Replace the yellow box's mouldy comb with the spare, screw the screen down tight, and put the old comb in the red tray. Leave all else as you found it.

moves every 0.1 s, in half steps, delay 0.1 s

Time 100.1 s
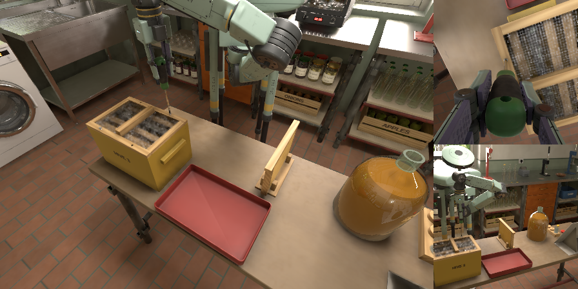C546 R455582407502600498430500429031e534556384

R500504500500386500500e502500500
R500504500500384500500e500502500
R500504502500386500500e502502500
R500504502500386500500e502502500
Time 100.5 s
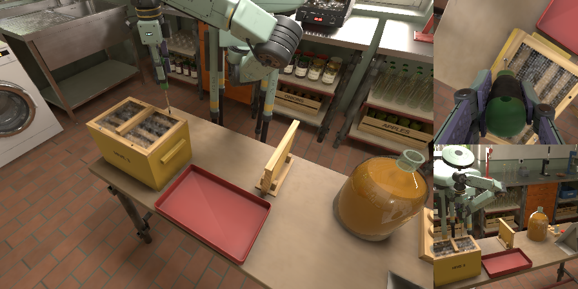C546 R456582407502600501509500400031e535555385

R498504502500386500500e504500500
R498504500500386500500e504500500
R498504500500388500500e504502498
R498504500500386500500e504502500
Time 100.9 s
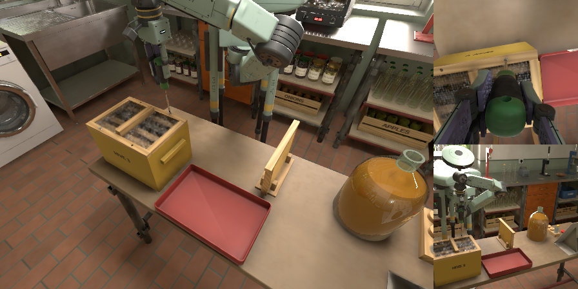C546 R455582407501600502581500442031e536555385

R498504500500386500500e506502500
R498504498500386500500e506502500
R498504498500384500500e504502500
R498504498500386500500e504502500
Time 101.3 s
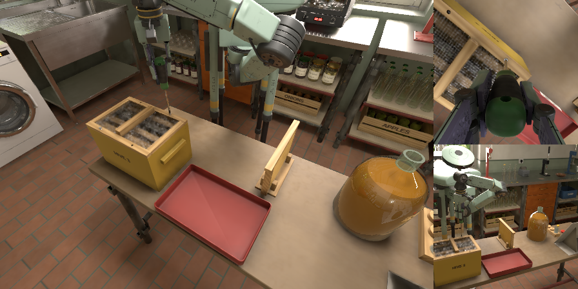C546 R455582407499600503597500524031e537555385

R500504498500394500500e504500500
R500504498500432500500e502500500
R500504500500474498500
hold
